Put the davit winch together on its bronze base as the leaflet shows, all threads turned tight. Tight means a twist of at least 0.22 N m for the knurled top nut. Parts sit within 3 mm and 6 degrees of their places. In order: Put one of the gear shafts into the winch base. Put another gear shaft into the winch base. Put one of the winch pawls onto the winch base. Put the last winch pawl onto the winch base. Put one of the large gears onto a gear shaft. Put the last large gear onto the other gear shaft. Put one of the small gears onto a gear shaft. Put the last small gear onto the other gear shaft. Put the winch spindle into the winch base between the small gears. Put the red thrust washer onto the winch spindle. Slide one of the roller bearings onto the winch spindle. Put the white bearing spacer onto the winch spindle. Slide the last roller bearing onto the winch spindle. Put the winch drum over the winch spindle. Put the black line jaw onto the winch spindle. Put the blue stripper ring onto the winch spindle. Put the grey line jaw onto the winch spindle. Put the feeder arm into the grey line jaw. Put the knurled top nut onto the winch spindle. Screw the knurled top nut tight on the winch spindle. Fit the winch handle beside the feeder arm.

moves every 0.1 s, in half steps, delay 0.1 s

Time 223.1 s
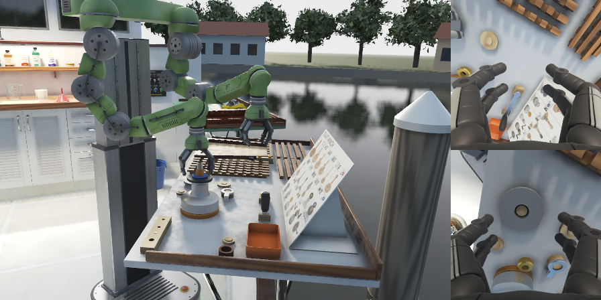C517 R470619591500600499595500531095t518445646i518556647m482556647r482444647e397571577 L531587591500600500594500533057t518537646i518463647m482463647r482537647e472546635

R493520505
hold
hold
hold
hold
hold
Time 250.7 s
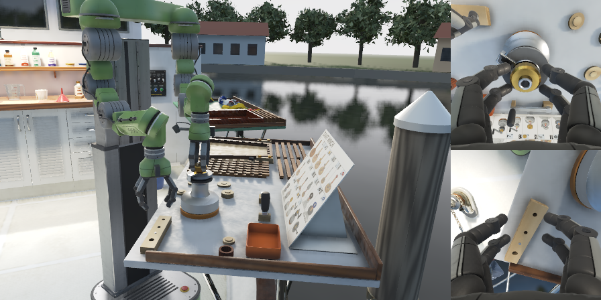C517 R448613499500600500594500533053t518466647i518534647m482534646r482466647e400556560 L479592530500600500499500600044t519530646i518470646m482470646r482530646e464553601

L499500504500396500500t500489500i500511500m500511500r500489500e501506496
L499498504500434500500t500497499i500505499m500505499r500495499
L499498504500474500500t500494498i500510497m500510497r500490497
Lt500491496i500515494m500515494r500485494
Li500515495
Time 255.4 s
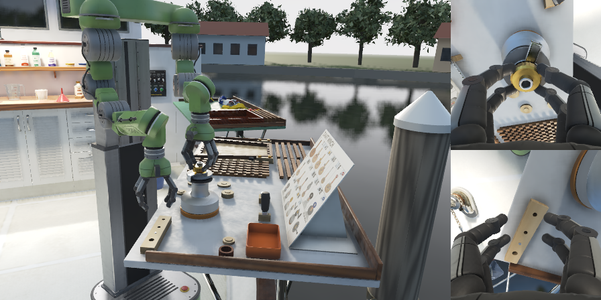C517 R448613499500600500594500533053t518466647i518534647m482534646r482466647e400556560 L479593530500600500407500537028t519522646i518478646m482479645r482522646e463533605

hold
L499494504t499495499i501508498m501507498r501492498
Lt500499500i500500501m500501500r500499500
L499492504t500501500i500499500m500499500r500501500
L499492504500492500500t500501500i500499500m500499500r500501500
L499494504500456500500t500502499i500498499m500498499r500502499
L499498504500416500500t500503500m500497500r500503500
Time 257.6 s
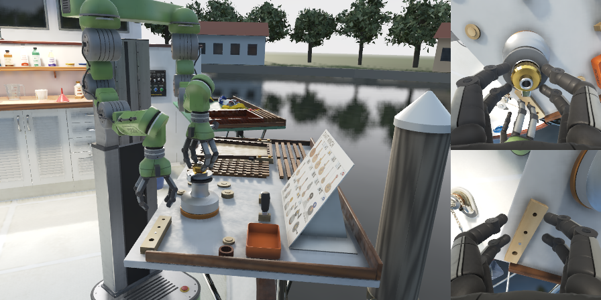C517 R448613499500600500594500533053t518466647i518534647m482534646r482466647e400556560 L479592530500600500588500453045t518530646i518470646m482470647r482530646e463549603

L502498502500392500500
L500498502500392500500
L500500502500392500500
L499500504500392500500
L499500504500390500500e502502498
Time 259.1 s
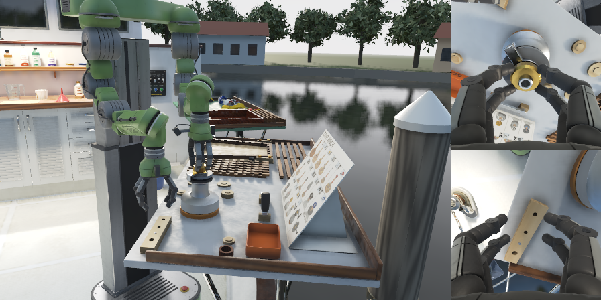C517 R448613499500600500594500533053t518466647i518534647m482534646r482466647e400556560 L479592530500600500468500595031t518523645i518476646m482478646r482523646e464553602

L499498504500612500500i500512496m500511496r500490497
L499498504500618500500t500492498i500514496m500512496r500488497
L499498506500618500500t500491497i500516495m500514495r500486495
L499498506500616500500t500490497i500517494m500515494r500485495e499474504
L499500504500616500500m500516494
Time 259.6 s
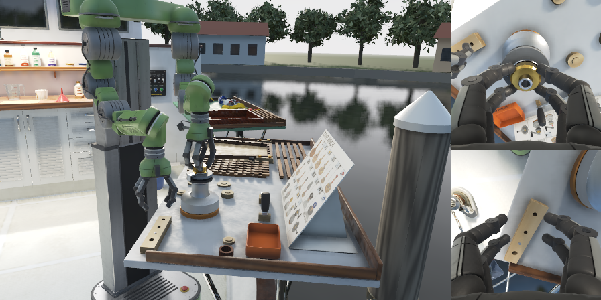C517 R448613499500600500594500533053t518466647i518534647m482534646r482466647e400556560 L479593529500600500570500571029t519522645i518477646m482479645r482522645e463548603

L499500506500616500500
L501498506500618500500t499491497m500515495
L501500506502618500500
L501500506500616500500
L501498506500616500500
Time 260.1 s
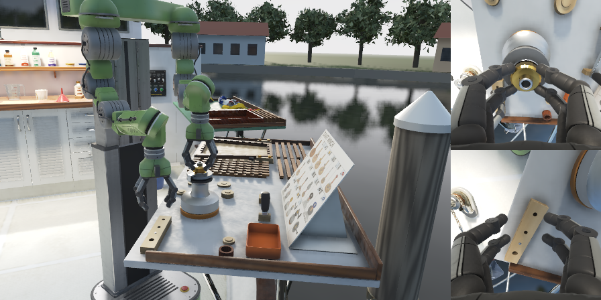C517 R448613499500600500594500533053t518466647i518534647m482534646r482466647e400556560 L479593529500600500597500475029t519522645i518477646m482479645r482522645e463543604

L501498506500616500500
L501500506500618500500
L501500506500618500500
L503498505500616500500
L503498505500616500500
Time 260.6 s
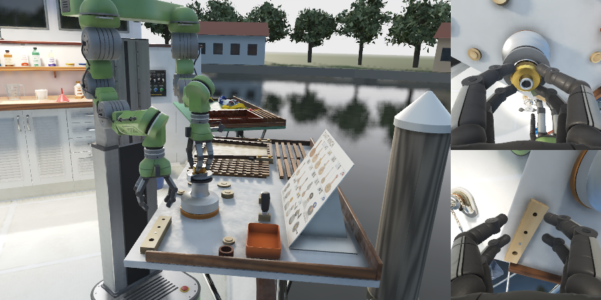C517 R448613499500600500594500533053t518466647i518534647m482534646r482466647e400556560 L479593529500600500536500407029t519522645i518477645m482479645r482522645e463540605

L503498505500616500500
L503500505500616500500
L503500505500616500500
L501498504500618500500
L501500504500618500500e500490500
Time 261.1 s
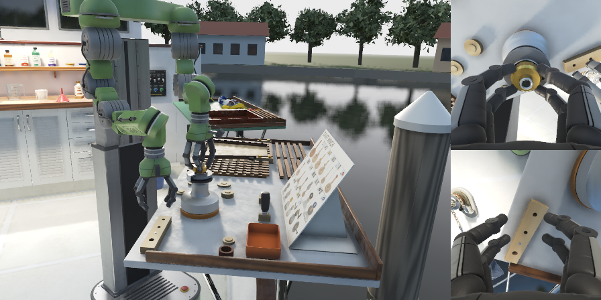C517 R448613499500600500594500533053t518466647i518534647m482534646r482466647e400556560 L479593530500600500438500422029t519522645i518477645m482480645r482522645e463535605

L502500502500616500500
Re500498498 L502498502500616500500e500502498
L501498504500616500500
L501498504500610500500
L499500504500570500500
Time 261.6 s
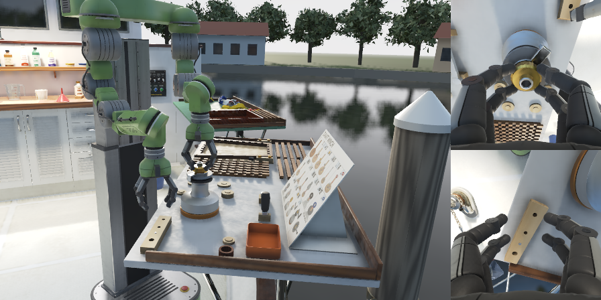C517 R448613499500600500594500533053t518466647i518534647m482534646r482466647e400556560 L479593530500600501403500523029t519522645i518477645m482480645r482522645e463533605

L499498504500528500500
L499498504
hold
Lt500493498i500512497m500510497r500489497
Lt500497499i500504499m500504499r500496499
L499496504t500501500i500499500m500499500r500501500
Lt500501500i500499500m500499500r500501500
L500494502498492500500t500502500i500499500m500499500r500502500
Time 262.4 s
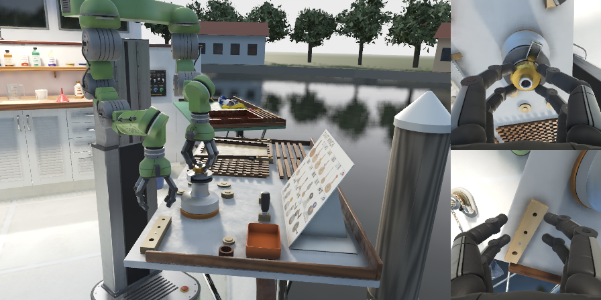C517 R448613499500600500594500533053t518466647i518534647m482534646r482466647e400556560 L479593530500600501406500535033t519524646i518475646m482477646r482524646e463532605

L500496502498454500500t500503500i500498500m500498500r500502500
L499496504500412500500t500504500i500496500m500496500r500504500
L499500504500390500500i500497500
L502500502500384500500i500498500m500496500r500503500
L501500504500384500500t499502500i500498500m500496500r500502500
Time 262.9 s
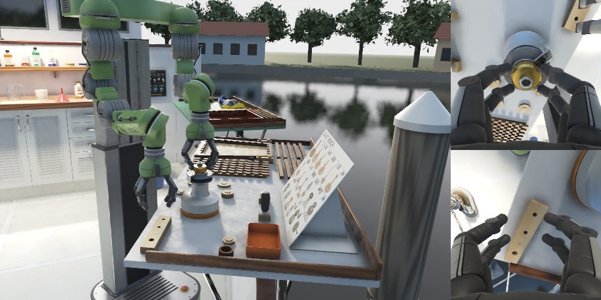C517 R448613499500600500594500533053t518466647i518534647m482534646r482466647e400556560 L479592530500600500407500464040t519528646i518472646m482473646r482528646e463536605

L499498504500384500500t499502501r500502501
L499500504500384500500r500502501
L500500502500382500500m500499501
L500498502500384498500
L500498502500384498500i500499501
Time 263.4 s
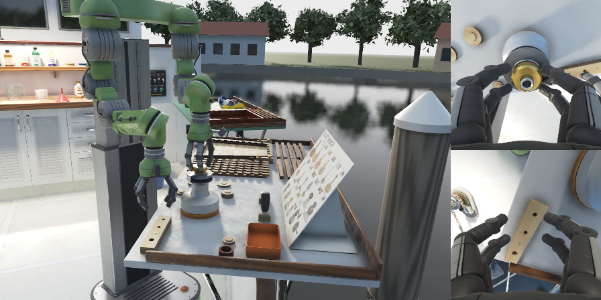C517 R448613499500600500594500533053t518466647i518534647m482534646r482466647e400556560 L479592530500600501485501401044t518530647i518470646m482470647r482530647e463541604

L499500504498384500500
L501500504498384500500
L499498504500384500500
L500498502500384500500
L500500502500384500500
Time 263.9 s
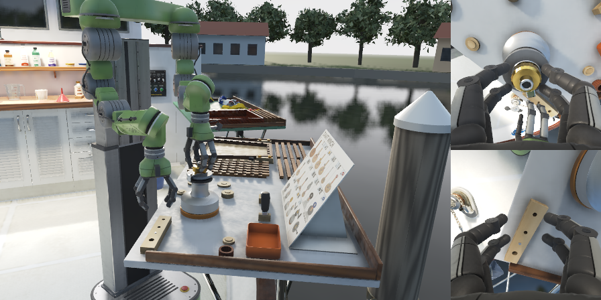C517 R448613499500600500594500533053t518466647i518534647m482534646r482466647e400556560 L479592530500600500571500429045t518530647i518469647m482470647r482530647e463546604

L500500502500384500500
L500498502500384500500
L499498504500384500500
L501500504500384500500
L501500504500384500500
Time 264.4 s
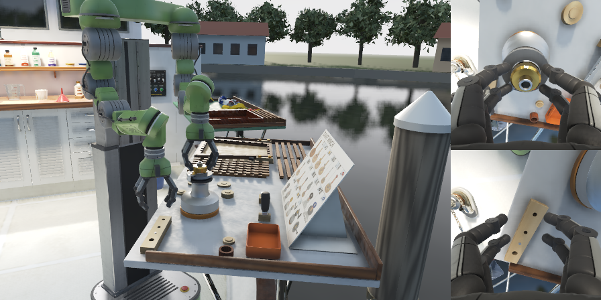C517 R448613499500600500594500533053t518466647i518534647m482534646r482466647e400556560 L479593530500600500597500525045t518530647i518469647m482470647r482530647e463551602

L499500504500384500500
L500498502498384500500e501506496
Re503506496 L500498502498384500500e500498500
L499498504500384500500t500497500i500504500m500503500r500497500
L499500504500384500500t500492500i500509500m500509500r500491500e502502498
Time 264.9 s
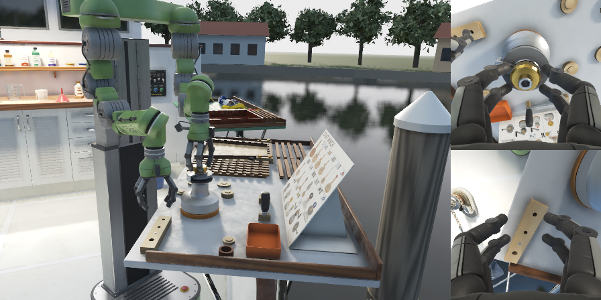C517 R448613499500600500594500533053t518466647i518534647m482534646r482466647e400556560 L479593530500600500527500596045t518530647i518469647m482470647r482530647e464553602

L500498502500392500500t500498499i500503499m500503499r500497499
L500498502500430500500t500494499i500509498m500510498r500491498
L501500504498480500500t500490497i500515495m500515495r500486495
L501500504498542500500t500486496i500520493m500520493r500481494
L499500504500590500500i500517494
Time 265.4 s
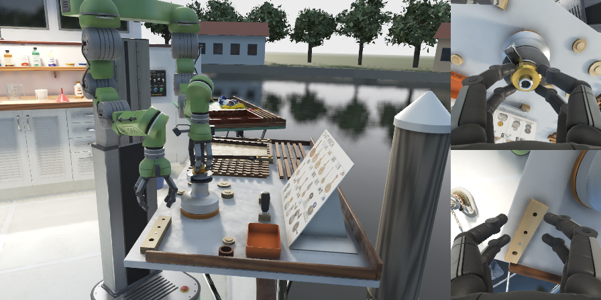C517 R448613499500600500594500533053t518466647i518534647m482534646r482466647e400556560 L479593529500600500470500595030t518523646i518477646m482478646r482522645e464554601

L499500504500612500500i500517494m500517494
L499500504500616500500r500485495e499476506
L499500504500616500500
L499500506500618500500
L499500506500618500500
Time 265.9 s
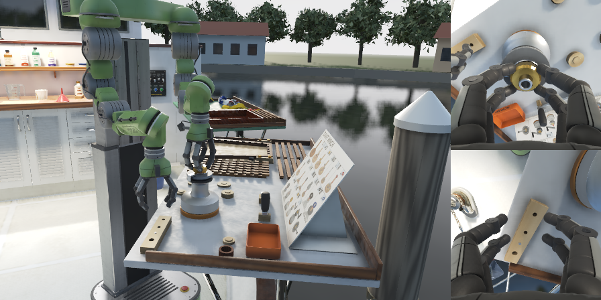C517 R448613499500600500594500533053t518466647i518534647m482534646r482466647e400556560 L479593529500600500564500577029t518522646i518478646m482478646r482521645e463550603

L499500506500616500500
L501500506500616500500
L501500506500616500500
L501500506500616500500
L501500506500616500500
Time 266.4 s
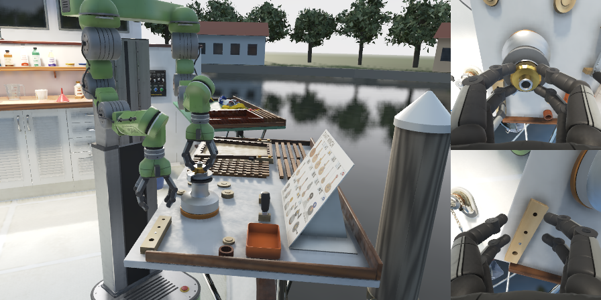C517 R448613499500600500594500533053t518466647i518534647m482534646r482466647e400556560 L479593529500600500596500473029t518522646i518478646m482478646r482521645e463545604

L501500506500616500500
L501500506500618498500
L501500504500618498500
L501500504500616500500
L503500505500616500500
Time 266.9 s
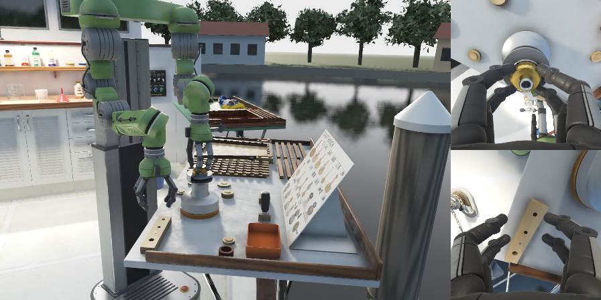C517 R448613499500600500594500533053t518466647i518534647m482534646r482466647e400556560 L479593529500600500525500403029t518523646i518478646m482478646r482521645e463540605

L503500505500616500500
L503500505500616500500
L501500504500616500500
L501500504500618500500
L501500504500618500500
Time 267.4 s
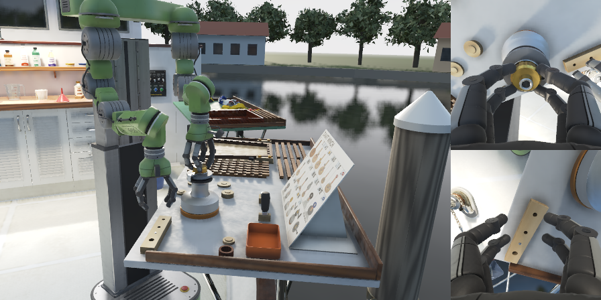C517 R448613499500600500594500533053t518466647i518534647m482534646r482466647e400556560 L479593530500600500428500430029t519523646i518478646m482478646r482521645e463536605

L501500504500616500500
L501500504500616500500e500494498
L501500504500616500500
L501500504500610500500
L501500504500570500500
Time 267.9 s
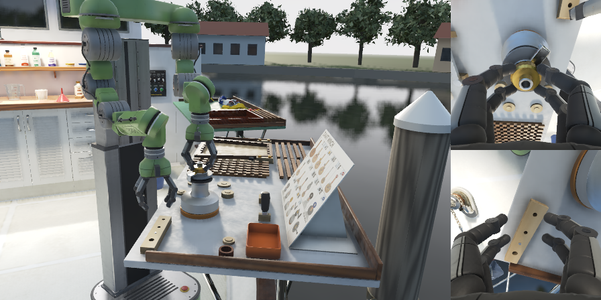C517 R448613499500600500594500533053t518466647i518534647m482534646r482466647e400557560 L479593530500600500403500525029t519523646i518478646m482479646r482521645e463533605

L501500504500528500500
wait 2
L499498504t500491497i500513496m500512496r500488496
L499496504t500497499i500504499m500504499r500496499
Lt500501500i500499500m500499500r500501500
L501496504500492500500t500501500i500499500m500499500r500501500
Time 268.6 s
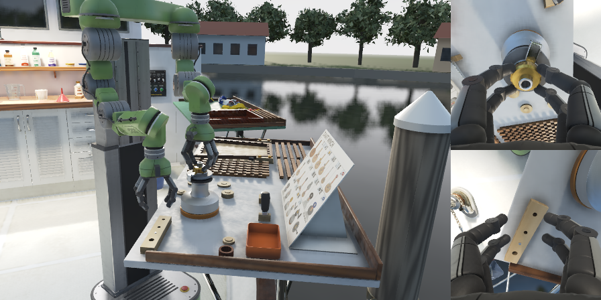C517 R448613499500600500594500533053t518466647i518534647m482534646r482466647e400557560 L479593530500600501407500537030t519523646i518477646m482478646r482522646e463532605

L499496504498454500500t500502500i500499500m500499500r500502500
L500496502498412500500t500502500i500498500m500498500r500502500
L500498502500390500500t500504500i500495500m500495500r500506500
L501498504500386500500i500494500m500494500r500506500
L502500502500386500500t500503500
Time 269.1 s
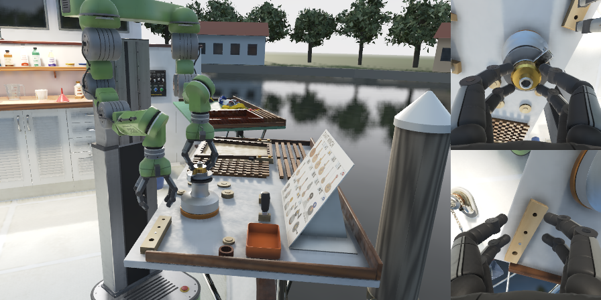C517 R448613499500600500594500533053t518466647i518534647m482534646r482466647e400557560 L479593530500600500406500466041t519529646i518472646m482473646r482527646e463536605

L500500502500384500500r500503501
L500498502500384500500m500498501
L499498504500384500500
L499498504500386500500
L499500504500386500500i500500501
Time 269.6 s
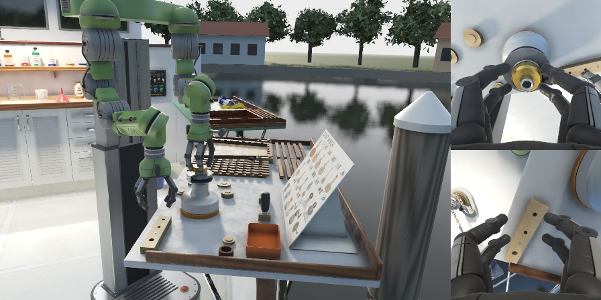C517 R448613499500600500594500533053t518466647i518534647m482534646r482466647e400557560 L479593530500600500481500402044t519530646i518469646m482469647r482531647e463541604

L500500502500384498500t500501501
L500500502500384500500
L500498502500386500500
L499498504500386500500
L499498504500384500500
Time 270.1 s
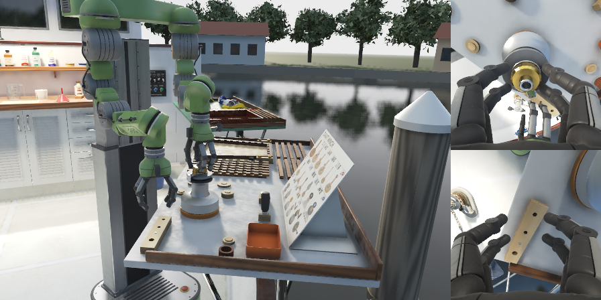C517 R448613499500600500594500533053t518466647i518534647m482534646r482466647e400557560 L479593530500600500575500434046t519531647i518469647m482469647r482531647e463547603

L499500504500384500500
L500500502500386500500
L500500502500386500500
L501500504500384500500
L501498504500384500500
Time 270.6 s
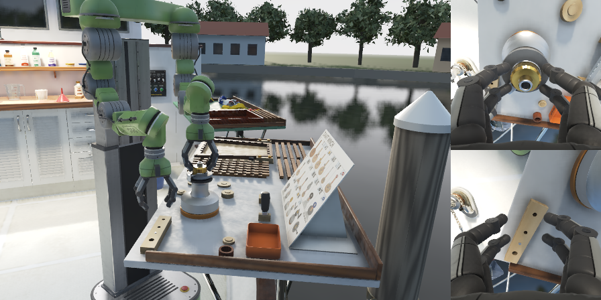C517 R448613499500600500594500533053t518466647i518534647m482534646r482466647e400557560 L479593530500600500598500520045t519531647i518469647m482469647r482531647e463551603

L500498502500386500500
L500500502500386500500e501506496
L499500504500384500500
L499500504500384500500e500502498
L499498504500386500500
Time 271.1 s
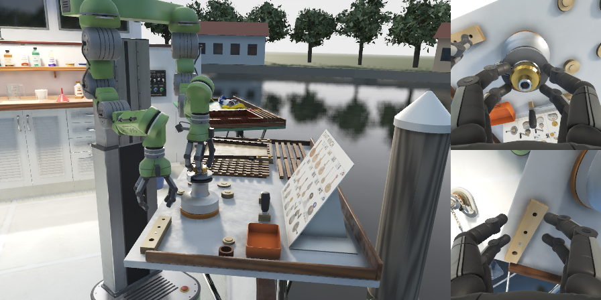C517 R448613499500600500594500533053t518466647i518534647m482534646r482466647e400556560 L479593530500600500522500598045t519531647i518469647m482469647r482531647e464554602

L500498502500386500500t500496500i500504500m500503500r500497500e500500498
L502498502500384500500t500491500i500509500m500509500r500491500e500498500
L501500504500392500500t500497499i500502499m500502499r500498499
L501498504498432500500t500491498i500513497m500513497r500488497
L499498504498480500500t500483494i500525491m500525491r500476491
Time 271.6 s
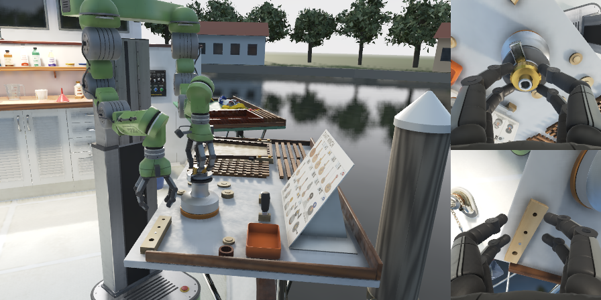C517 R448613499500600500594500533053t518466647i518534647m482534646r482466647e400556560 L479593530500600500437500578034t519525646i518475646m482475646r482524646e464555601

L499498504500540500500t500475490i500534485m500533485r500467486
L499500504500586500500t500481492i500526489m500524490r500477491
L499500504500608500500t499480492i500528488m500524490r500476490
L499500504500610500500t499478491i500532485m500528487r500473488
L499500504500612500500t499476490i500535483m500532485r500470486e499478504
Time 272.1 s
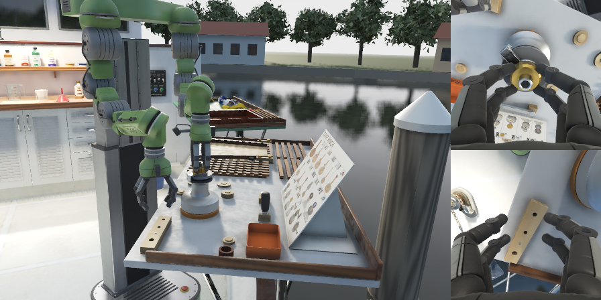C517 R448613499500600500594500533053t518466647i518534647m482534646r482466647e400556560 L479593530500600500499500600028t519522646i518478646m482480645r482520645e464553602

L499500504500612500500t499475488i500537481m500533483r500468484
L499500504500612500500
L499500506500612500500
L499500506500612498500
L499500506500610498500t498477490m500534483
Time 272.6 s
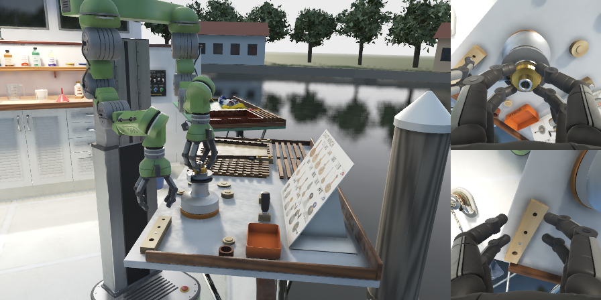C517 R448613499500600500594500533053t518466647i518534647m482534646r482466647e400556560 L479593529500600500584500554025t520520645i518478646m482479645r482519645e463548603

L499500506500610500500
L501500506502612500500
L501500506502612500500
L501500506500612498500e500476502
L501500506500610500500
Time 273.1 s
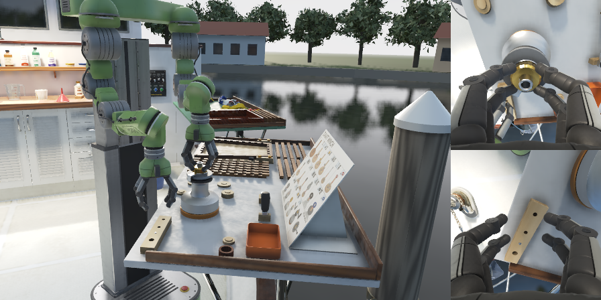C517 R448613499500600500594500533053t518466647i518534647m482534646r482466647e400556560 L479593529500600500591500458025t520520645i518479646m482479645r482520645e463543604

L501500506500610500500
L503500507500612500500
L503500507500612500500
L503500507500610500500
L503500505500610500500
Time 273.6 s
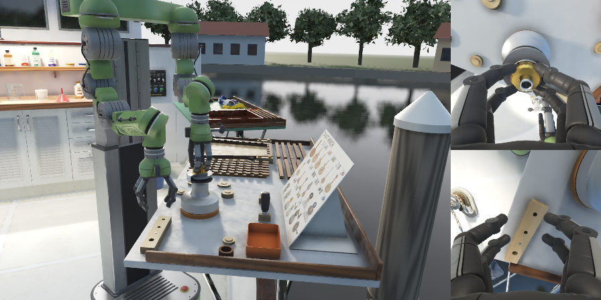C517 R448613499500600500594500533053t518466647i518534647m482534646r482466647e400556560 L479593529500600500524500403025t520520645i518479646m482480645r482520645e463539605

L503500505500612500500
L503500505500612498500
L503500505500612498500
L503500505500612500500i501535481m501534482r501467483
L503500505500612500500i501535481m501534482r501467483e502492500
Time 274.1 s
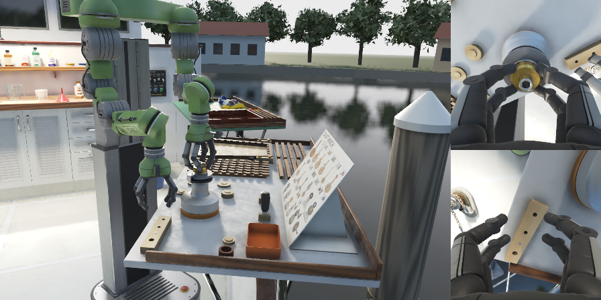C517 R448613499500600500594500533053t518466647i518534647m482534646r482466647e400556560 L479593530500600500431500427025t520520645i518479646m482480645r482520645e463535605

L501500504500604500500i501535482m501534483r501467483e500502498
L502500502500568500500i501536482m501533483r501467483
L502500502500530500500i501536482m501533483r501467483
Lt497478491i501536482m501533483r501466483
Lt497477490i501536481m501532483r501466482
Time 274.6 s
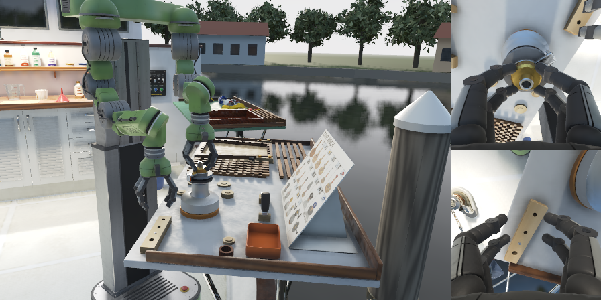C517 R448613499500600500594500533053t518466647i518534647m482534646r482466647e400557560 L479593530500600500403500477026t521520645i518479646m482481645r482521645e463534605

R496498499 Lt498482493i501528488m501525489r501473488
R480490490 Lt499494498i500510497m500509497r500490497
R460482478 Lt500501500i500500501m500499500r500501500
R439484466 Lt500501500i500499500r500501500
R426492459 Lt500501500i500499500m500498500r500501500
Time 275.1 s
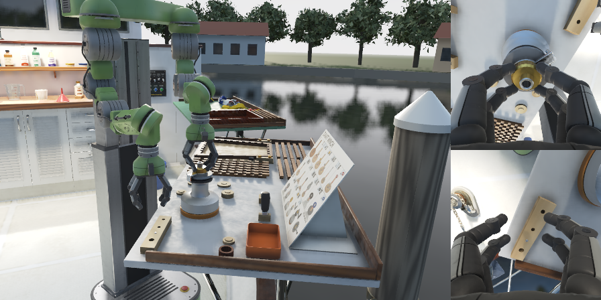C517 R442611495501600500594499533053t518466647i518534647m482534646r482466647e399556559 L479593530500600500402500478029t521522646i518477646m482480645r482523646e463534605

R426498459 Lt500502500i500499500m500498500r500501500
R439502466500500502500 Lt499506500i500495500m500493500r500505500
R461510480 Lt498511501i500491500m500488501r500510501
R481516492 L502496502500498500500t498508501i500491500m500489501r500511501
L501480504498492500500i500495500m500494501r500506501
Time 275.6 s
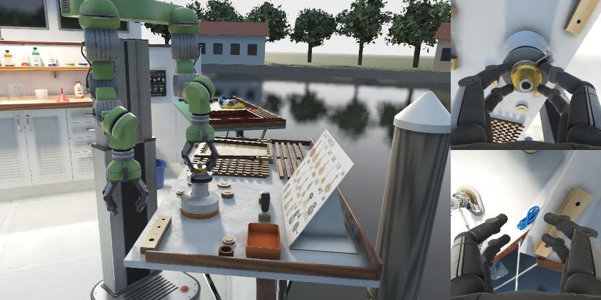C517 R427613486500600501594499533053t518466647i518534647m482534646r482466647e396556557 L479594529500600501402500478047t520532646i518469646m482469646r482531646e463534605

L499466504498480500500t499501500r500501500
L499468504500460500500r500499500
R499498504 L499480504500442500500t499497500i500502500m500503500r500497500
L506488501500428500500t500495500i500505500m500505500r500495500
L513490496500424500500m500505500r500495500
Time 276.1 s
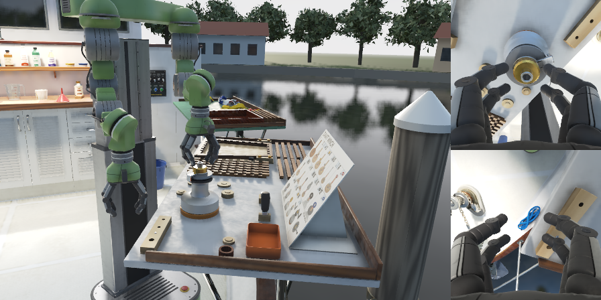C517 R427613486500600500594500533053t518466647i518534647m482534646r482466647e396556557 L479588530500600500415500448048t518531646i518468646m482468647r482532647e463533605

L524492492500422500500t500495500i500505500m500505500r500495500
L532496492500422500500t500495500i500505500m500505500r500495500
L538500491500422500500t500499500i500501500m500501500r500499500
L545502490500420500500t500493498i500510497m500511497r500489497
L552506494500420500500t500499500i500502500m500502500r500498500
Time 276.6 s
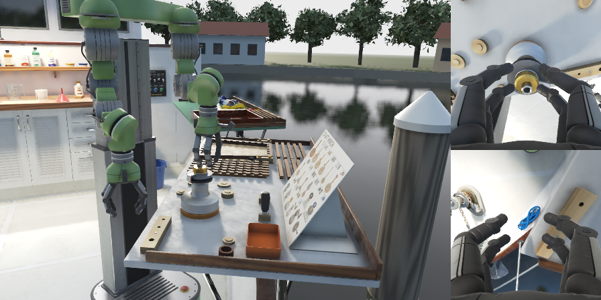C517 R427613486500600500594500533053t518466647i518534647m482534646r482466647e396556557 L487587527500600501469500405035t519525646i518474646m482474647r482526646e466535601

L557512499498422500500t500494499i500508498m500508498r500492498
L562522508498422498500t500502501i500498501m500497501r500503501
L564532519500422498500i500498501m500497501r500503501
L568538526500422500500
L572544528498422500500
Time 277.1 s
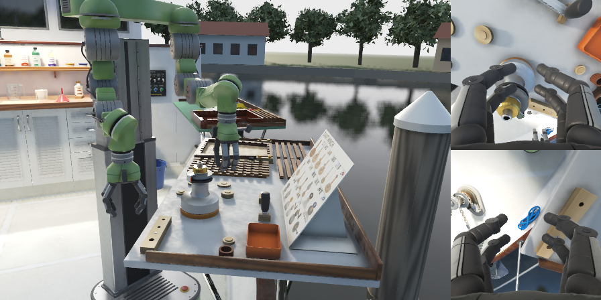C517 R427613486500600500594500533053t518466647i518534647m482534646r482466647e396556557 L504594529500600501545501411030t519523646i518477646m482477646r482523646e475541599

L578548529498422500500
L581550532500422498500
L587552533500422498500
L587556533500424500500
L583554533498432500500
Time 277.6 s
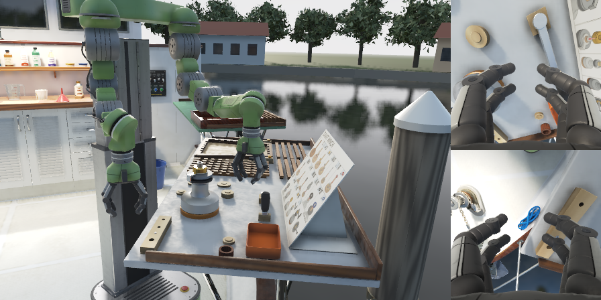C517 R427613486500600500594500533053t518466647i518534647m482534646r482466647e396556557 L526608537499600501592501460031t519524646i518477646m482476647r482524646e484547601

L573550531498442498500
L547540521498462498500
L522530510500480498500
L505516505500492498500
hold
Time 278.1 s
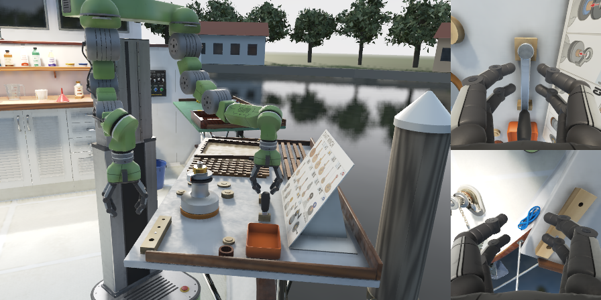C517 R427613486500600500594500533053t518466647i518534647m482534646r482466647e396556557 L537617541500600501600500491031t519524646i518477646m482476647r482524646e490549602

hold
hold
hold
hold
L500500502
hold
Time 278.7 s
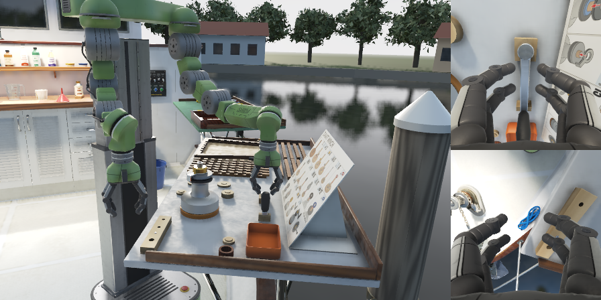C517 R427613486500600500594500533053t518466647i518534647m482534646r482466647e396556557 L537618541500600501600500490031t519524646i518477646m482476647r482524646e490549602

hold
hold
L498514502t500498499i500503499m500503499r500497499
L496528501498502502500t500492498i500512497m500512497r500488497
L496532501t500498499i500504499m500504499r500496499
L500524502t500491497i500512496m500513496r500488496
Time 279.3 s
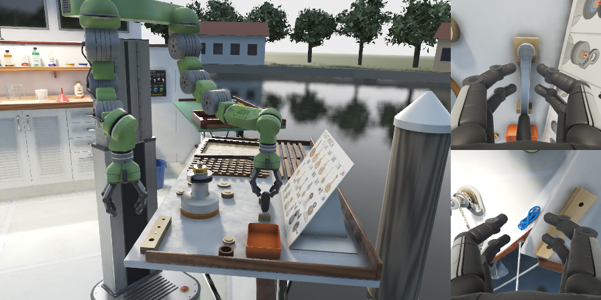C517 R427613486500600500594500533053t518466647i518534647m482534646r482466647e396556557 L537621541500600500599500490025t519521646i518480645m482479646r482521646e490550602

L500518502t500503502i500494502m500495502r500505502
L499516504
L497512504t500506502i500491503m500491503r500508503
Li500496501m500496501
Lr500501500
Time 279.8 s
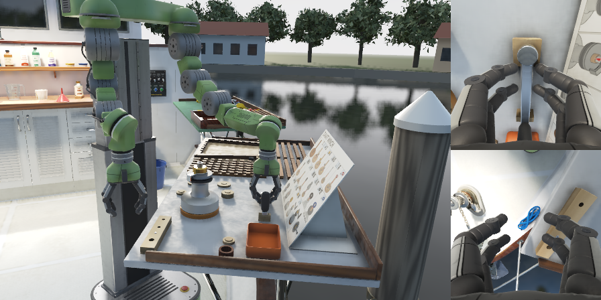C517 R427613487500600500594500533053t518466647i518534647m482534646r482466647e396556557 L537625540500600500599500490025t519522647i518480645m482478647r482522647e490550601

Lt500497500i500500501m500504500r500497500
Lt500495500i500502501m500506500r500495500
Li500503501r500495500
Lt500495500i500503501m500506500r500495500
Lt499500500i500504501m500506500r500495500
Lm500506500r500494500
